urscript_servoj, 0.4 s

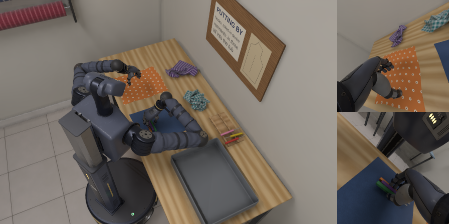R joints 65 34 -73 118 108 -89 -76, 308 -59 33, 3 6 -100, -92 39 0, 19, tips 16 29 124, 22 63 125, 4 63 125, -13 61 121, -28 59 110. L joints 61 55 -45 137 57 -103 64, 444 206 145, 0 0 -100, -100 0 0, 70, tips 15 -4 125, 21 -89 125, 4 -89 125, -12 -90 122, -28 -92 108. Torso joints 569. Base. Camera -387 -736 1414, 48 38 -79, 63 -78 1
servoj([1.1329, 0.5929, -1.2793, 2.0627, 1.8782, -1.5516, -1.3202]) # right
rq_move(205) # right
set_thumb([0.016, 0.029, 0.124]) # right
set_index([0.022, 0.063, 0.125]) # right
set_middle([0.004, 0.063, 0.125]) # right
set_ring([-0.013, 0.061, 0.121]) # right
set_little([-0.028, 0.059, 0.110]) # right
servoj([1.0637, 0.9539, -0.7828, 2.3856, 0.9894, -1.7942, 1.1103]) # left
rq_move(69) # left
set_thumb([0.015, -0.004, 0.125]) # left
set_index([0.021, -0.089, 0.125]) # left
set_middle([0.004, -0.089, 0.125]) # left
set_ring([-0.012, -0.090, 0.122]) # left
set_little([-0.028, -0.092, 0.108]) # left
set_torso([0.569])
set_base([0.000, 0.000, 0.0000])

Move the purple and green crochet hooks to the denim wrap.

servoj([1.1336, 0.5930, -1.2787, 2.0632, 1.8791, -1.5519, -1.3197]) # right
rq_move(210) # right
set_little([-0.028, 0.060, 0.110]) # right
rq_move(70) # left
set_thumb([0.015, -0.005, 0.124]) # left
set_index([0.021, -0.090, 0.125]) # left
set_middle([0.004, -0.090, 0.125]) # left
set_little([-0.028, -0.091, 0.108]) # left
set_base([0.000, 0.000, -0.0002])
